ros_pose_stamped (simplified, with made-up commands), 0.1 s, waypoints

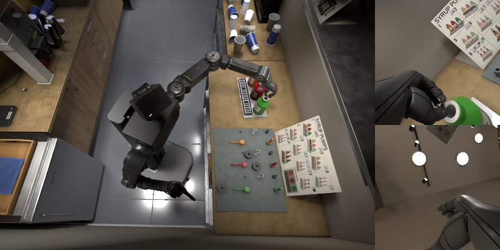R 353 -244 372, 80 -18 57, -57 3 82, 81, tips 13 -10 103, 18 89 104, 3 90 105, -11 90 102, -24 88 86. L 561 537 205, 1 0 -100, -98 -22 0, 8, tips 13 -27 104, 20 -47 106, 5 -49 105, -9 -36 47, -18 -35 43. Base. Camera 396 -308 1275, -19 37 -91, 91 42 -1
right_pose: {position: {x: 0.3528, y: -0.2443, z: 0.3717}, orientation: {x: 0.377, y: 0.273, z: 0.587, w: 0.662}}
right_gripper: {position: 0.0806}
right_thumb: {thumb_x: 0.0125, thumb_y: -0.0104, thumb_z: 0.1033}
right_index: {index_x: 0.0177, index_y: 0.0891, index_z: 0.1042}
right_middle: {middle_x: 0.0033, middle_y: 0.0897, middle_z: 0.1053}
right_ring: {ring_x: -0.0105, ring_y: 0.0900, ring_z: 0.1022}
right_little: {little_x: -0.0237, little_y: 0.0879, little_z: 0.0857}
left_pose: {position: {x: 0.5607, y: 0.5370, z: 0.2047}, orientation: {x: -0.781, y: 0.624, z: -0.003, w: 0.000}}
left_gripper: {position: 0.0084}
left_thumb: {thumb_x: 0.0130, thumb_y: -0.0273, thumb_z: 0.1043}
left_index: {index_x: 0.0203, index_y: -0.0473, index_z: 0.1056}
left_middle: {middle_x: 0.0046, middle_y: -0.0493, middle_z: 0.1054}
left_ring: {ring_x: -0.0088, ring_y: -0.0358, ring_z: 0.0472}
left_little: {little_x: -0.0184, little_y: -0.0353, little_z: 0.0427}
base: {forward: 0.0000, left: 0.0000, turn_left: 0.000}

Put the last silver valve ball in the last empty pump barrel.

right_pose: {position: {x: 0.3529, y: -0.2450, z: 0.3715}, orientation: {x: 0.378, y: 0.277, z: 0.588, w: 0.659}}
right_thumb: {thumb_x: 0.0125, thumb_y: -0.0103, thumb_z: 0.1033}
right_index: {index_x: 0.0178, index_y: 0.0890, index_z: 0.1043}
right_middle: {middle_x: 0.0033, middle_y: 0.0896, middle_z: 0.1053}
right_ring: {ring_x: -0.0106, ring_y: 0.0899, ring_z: 0.1022}
right_little: {little_x: -0.0237, little_y: 0.0878, little_z: 0.0858}
left_pose: {position: {x: 0.5593, y: 0.5364, z: 0.1993}, orientation: {x: -0.786, y: 0.618, z: -0.001, w: 0.004}}
left_gripper: {position: 0.0000}
left_thumb: {thumb_x: 0.0139, thumb_y: -0.0380, thumb_z: 0.1011}
left_index: {index_x: 0.0190, index_y: -0.0421, index_z: 0.1037}
left_middle: {middle_x: 0.0046, middle_y: -0.0439, middle_z: 0.1029}
left_ring: {ring_x: -0.0090, ring_y: -0.0360, ring_z: 0.0471}
left_little: {little_x: -0.0180, little_y: -0.0349, little_z: 0.0435}
